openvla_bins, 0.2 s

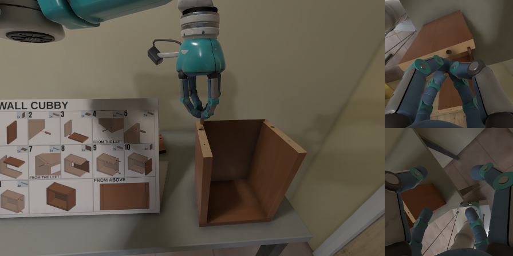R 389 -55 175, -4 43 90, 6 90 -42, 70, tips 0 -42 123, 42 0 124, 0 42 123, -42 0 123. L 19 -33 282, 5 87 48, -47 -41 78, 1, tips 0 3 120, 6 0 122, 0 -12 122, -7 0 122. Base. Head 21 30. Camera 376, 0 -87 -50

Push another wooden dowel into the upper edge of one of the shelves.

128 128 128 128 128 128 142 128 128 128 128 128 128 128 128 128 128 128 128 126 131 131 125 131 122 0 128 128 128 128 128 128 128 128 128 128 128 128 128 128 128 128 128
